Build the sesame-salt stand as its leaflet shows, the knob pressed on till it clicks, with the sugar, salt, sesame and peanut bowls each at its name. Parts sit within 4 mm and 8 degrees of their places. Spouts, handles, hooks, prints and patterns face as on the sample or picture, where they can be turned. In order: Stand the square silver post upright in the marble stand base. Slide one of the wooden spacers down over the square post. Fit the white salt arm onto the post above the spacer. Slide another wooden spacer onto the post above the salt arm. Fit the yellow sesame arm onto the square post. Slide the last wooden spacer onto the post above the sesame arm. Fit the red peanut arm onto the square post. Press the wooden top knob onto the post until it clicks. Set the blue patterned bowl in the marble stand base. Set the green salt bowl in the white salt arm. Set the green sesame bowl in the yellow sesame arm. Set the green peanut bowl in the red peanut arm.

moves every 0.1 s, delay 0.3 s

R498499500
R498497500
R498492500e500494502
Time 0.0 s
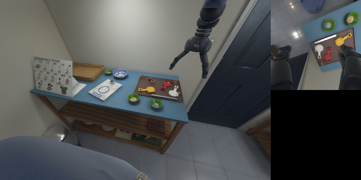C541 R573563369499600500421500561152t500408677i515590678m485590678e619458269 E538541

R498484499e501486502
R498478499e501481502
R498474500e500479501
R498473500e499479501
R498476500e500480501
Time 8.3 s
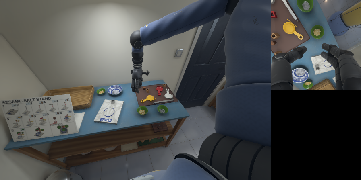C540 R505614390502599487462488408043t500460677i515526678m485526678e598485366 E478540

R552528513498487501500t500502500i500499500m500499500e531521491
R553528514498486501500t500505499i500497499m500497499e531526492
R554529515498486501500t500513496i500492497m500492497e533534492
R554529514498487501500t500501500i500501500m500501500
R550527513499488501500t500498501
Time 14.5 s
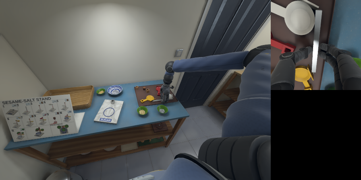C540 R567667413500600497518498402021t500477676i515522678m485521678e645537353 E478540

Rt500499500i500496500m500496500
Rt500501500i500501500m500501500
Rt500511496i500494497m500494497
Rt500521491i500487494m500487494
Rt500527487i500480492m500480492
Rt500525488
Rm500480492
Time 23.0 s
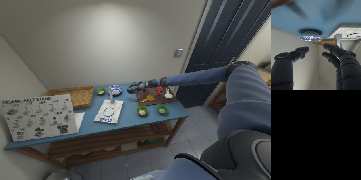C540 R483644432410540518479497402043t500467676i515533678m485532678e641557359 E478540

R525505530498505487500
R516509522499504490500
R506511513500503493500
R500511506
R498508501
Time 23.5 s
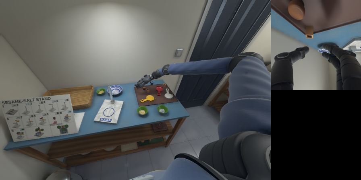C540 R504647454427564524467498406043t500467676i515533678m485532678e638547361 E478540

R497504499
hold
hold
hold
hold
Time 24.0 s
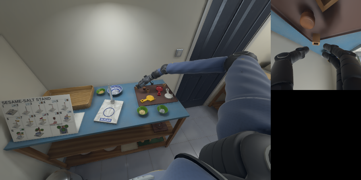C540 R505653458432569525465500406043t500467676i515533678m485532678e635548363 E478540

R498503499
R496508500
R495513500
R495515501e492507507
R495514501e492507507
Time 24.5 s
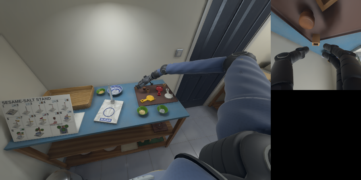C540 R505654458432569525465500406043t500467676i515533678m485532678e634548364 E478540

R495511500e493508506
R496508499e494506505
R498505499e496504504
R499502499e498504503
Re499503502
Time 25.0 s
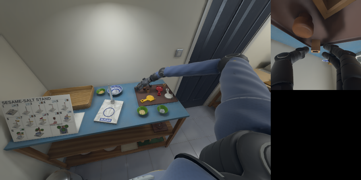C540 R502662459432569525465500406043t500467676i515533678m485532678e631551366 E478540

hold
hold
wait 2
R500498499501500500500t500507500i500493500m500493500
Rt500511500i500489500m500489500
Rt500511500i500489500m500489500
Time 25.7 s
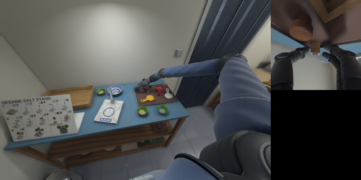C540 R502663459432569526465500406043t500467676i515533678m485532678e630552367 E478540

Rt500503500i500498500m500498500
Rt500506498i500496499m500496499
R499498499t500516493i500488495m500488495
R499493499t500525488i500480492m500480492
R498486498t500524489
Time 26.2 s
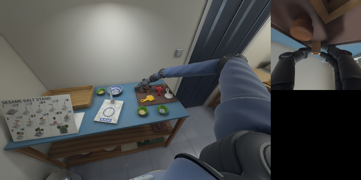C540 R502663459432568526465500406026t500475676i515524678m485524678e630552367 E478540

R495476494500499500500t500524490i500480493m500480493
R489467488
R478463479500498499500e501485499
R469461471500496499500e496483502
R464462466500496500500e494484503
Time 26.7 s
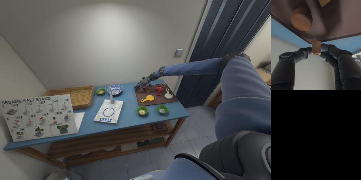C540 R501656458432568526465500406022t500478675i515523677m485522677e631550366 E478540

R463463464499496500500
R463463464499495500500
R463463465499495500500
R463463465500496500500e487482506
R463463464500496500500
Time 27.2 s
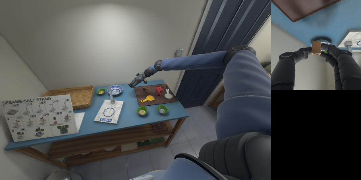C540 R484637442431569521471500404022t500478675i515523677m485522677e631541366 E478540

R463462463499495500500
R463462464499495500500
R463463465499496500500e481481508
R464465466499496500500e480480508
R466466468500496500500e482483507
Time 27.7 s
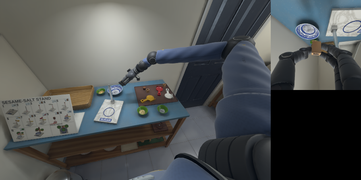C540 R464617422429569515479500402022t500478675i515523677m485522677e625532369 E478540

R470471470500496500500e483486506
R476480476e486490505
R481490481500498501500e489496505
R489500488500498501500
R495507494
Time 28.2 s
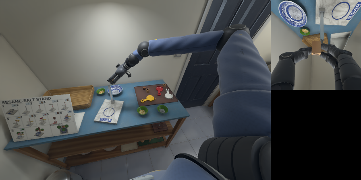C540 R447600406429569511485500401022t500478675i515523677m485522677e614521373 E478540

R499508498
R500504499
hold
R499499498
hold
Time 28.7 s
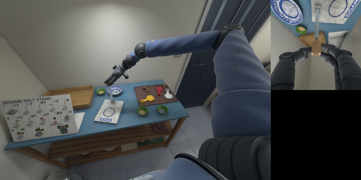C540 R443602402428569509487499401022t500478675i515523677m485522677e610521375 E478540

hold
R499502499500499499500
R498505499
R498507499499499500500
R498509499499499500500
R499509499
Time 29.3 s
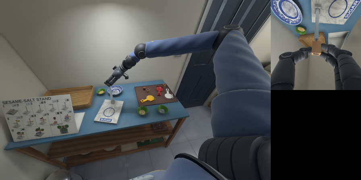C540 R442603402428569508488499401022t500478675i515523677m485522677e609521376 E478540

R499510498
R500513498
R500517498e499509502
R499523499e498511503
R499528498e498515504
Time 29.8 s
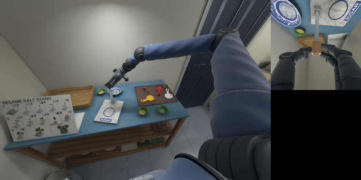C540 R442609402428569507489498401022t500478675i515523677m485522677e608524377 E478540

R500532498
R499531499
R499531498
R500531498e496518504
R500531498e495516504
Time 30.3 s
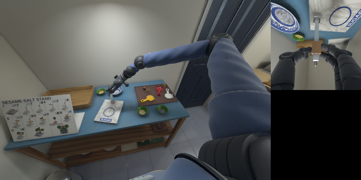C540 R442624402428569507489498401022t500478675i515523677m485522677e607530379 E478540

R500531498
R499529498
R500527499
R500522499
R500517498
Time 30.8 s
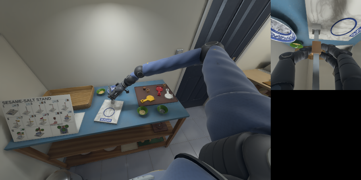C540 R442642402428569507489498401022t500478675i515523677m485522677e604540381 E478540

R499510498
R499505498e497503501
R500502498
hold
hold
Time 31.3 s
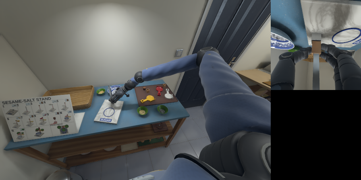C540 R442652402428569507489498401022t500478675i515522677m485522677e603547382 E478540

hold
Rt500512496i500490497m500490497
R499499498501499499500t500499500i500499500m500499500
Rt500499500i500501500m500501500
R499499499500500500500t500498500i500503500m500503500
R499499499t500498500i500504500m500504500
R500499499t500492500i500508500m500509500
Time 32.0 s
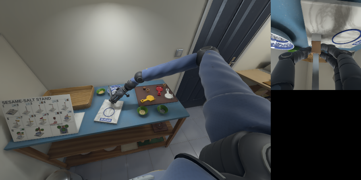C540 R442652401428570507489499401024t500476676i515523678m485523677e602546383 E478540

R504495498t500481500i500516500m500516500
R510492497t500476501i500523501m500523501
R520487498502499499500t500474500i500526500m500525500
R530485499503497497500t500483500i500518500m500518500e527489487
R541488502505493495500t500491500e530484484
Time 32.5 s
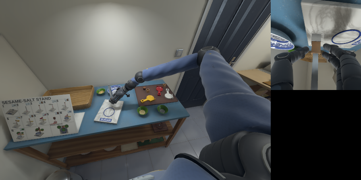C540 R443651401428569507489499401051t500462676i515536678m485536678e603546382 E478540

R550493505508490492500e531482482
R556497509510487489500e528482482
R558500510511485487500m500501500e527483482
R559501511511484487500e526490482
R560501511510483487500e529499481
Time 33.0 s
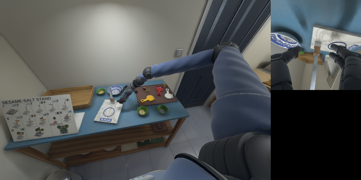C540 R465647403434575507501510400094t500441677i515557678m485557678e617540375 E478540

R560500511509483487500e525497482
R560501511509483487500e519494484
R560501512508482487500e519502485
R560501511507482487500
R560502511507482487500
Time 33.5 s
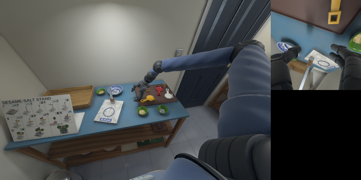C540 R497648410450586505534525410094t500441677i515557678m485558678e633535364 E478540

R560501511506481487500e514501488
R560501511505481487500e513505489
R560500511505481487500e509500491
R560500511504480487500
R559501511503480487500
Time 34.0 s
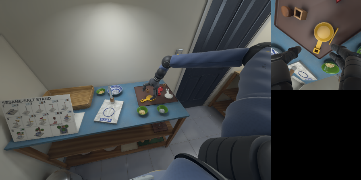C540 R531649416468595503568525431094t500441677i515557678m485558678e643535355 E478540

R560501511502481487500
R559501511501481488500e502496497
R553500510501482489500e501495498
R546501508500485490500e500498500
R536506506500488492500e498499502
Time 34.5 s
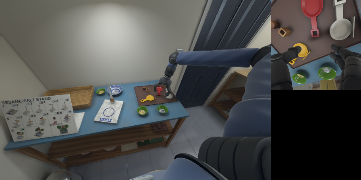C540 R564651422488599501592512462094t500441677i515557678m485558678e649535349 E478540

R526510505500491494500
R514511503500495496500
R505510500
R501506499
R500503498
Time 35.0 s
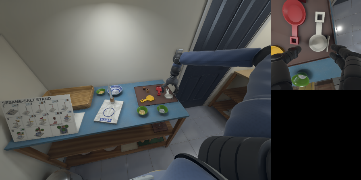C540 R584655427500600499599500484094t500441677i515557678m485558678e650534348 E478540

hold
hold
hold
hold
hold
R499498499
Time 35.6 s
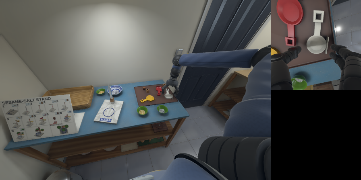C540 R585658427501600500599499485094t500441677i515557678m485558678e650535348 E478540

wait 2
R500503499500500499500
R500507499
R500510499499499500500
R500512499
R499511499e499512503
R500508499e501513501
R500505498e499509502
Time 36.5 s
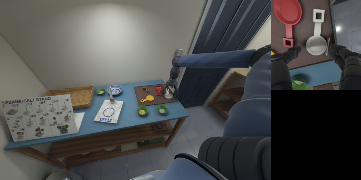C540 R585661427502600499599498485094t500441677i515557678m485558678e648536350 E478540

R499503498
hold
hold
R500498499
hold
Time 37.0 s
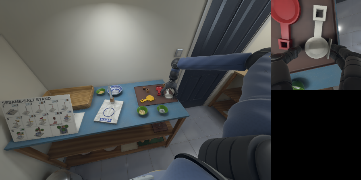C540 R585666427502600498599498486094t500441677i515558678m485558678e648540351 E478540

hold
R499499499
R499500499
R500498499
R499498499
hold
R499498498
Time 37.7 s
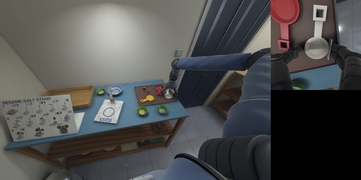C540 R585667427501600499599498486094t500441677i515558678m485558678e648540351 E478540

hold
hold
R500498499t500502500i500497500m500497500
R501498499t500511500i500489500m500489500
Rt500512500i500488500m500488500
